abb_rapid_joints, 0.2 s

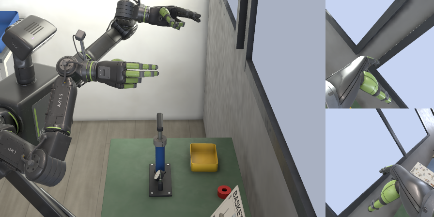R joints 95 23 -45 117 27 -91 123, 493 -20 510, 65 74 -18, 75 -59 28, 96, tips 15 -12 123, 23 106 124, 6 106 125, -10 41 74, -21 38 70. L joints -40 114 90 116 55 -85 147, 482 320 533, 93 -34 -13, -34 -94 5, 96, tips 15 12 123, 23 -106 124, 6 -106 125, -10 -40 66, -21 -39 60. Torso joints 300. Base. Camera 1056 -1135 1128, -35 78 -52, 91 41 0
T_ROB_R: MoveAbsJ [94.6,22.9,-45.2,117.2,26.8,-91.3,122.9], vmax, fine, tool0;
T_ROB_R: g_MoveTo 96.0;
T_ROB_R: Set_thumb [15.1,-12.2,123.0];
T_ROB_R: Set_index [23.2,105.5,124.3];
T_ROB_R: Set_middle [6.1,106.3,125.3];
T_ROB_R: Set_ring [-10.5,40.7,74.0];
T_ROB_R: Set_little [-21.4,37.6,69.9];
T_ROB_L: MoveAbsJ [-39.7,114.3,90.5,116.2,54.9,-84.8,147.0], vmax, fine, tool0;
T_ROB_L: g_MoveTo 96.0;
T_ROB_L: Set_thumb [15.1,12.3,123.0];
T_ROB_L: Set_index [23.2,-105.5,124.3];
T_ROB_L: Set_middle [6.2,-106.2,125.3];
T_ROB_L: Set_ring [-9.9,-39.7,66.1];
T_ROB_L: Set_little [-20.9,-38.6,59.7];
Set_torso [299.7];
Set_base [0.0,0.0,0.0];

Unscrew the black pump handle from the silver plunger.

T_ROB_R: Set_thumb [14.9,-12.0,123.1];
T_ROB_R: Set_index [23.1,105.6,124.2];
T_ROB_R: Set_middle [6.2,106.3,125.3];
T_ROB_R: Set_ring [-9.8,39.8,67.2];
T_ROB_R: Set_little [-21.4,38.6,60.9];
T_ROB_L: Set_thumb [15.0,12.0,123.1];
T_ROB_L: Set_index [23.1,-105.7,124.2];
T_ROB_L: Set_ring [-9.9,-39.8,65.8];
T_ROB_L: Set_little [-21.4,-38.6,59.9];
Set_base [0.0,-0.3,0.0];
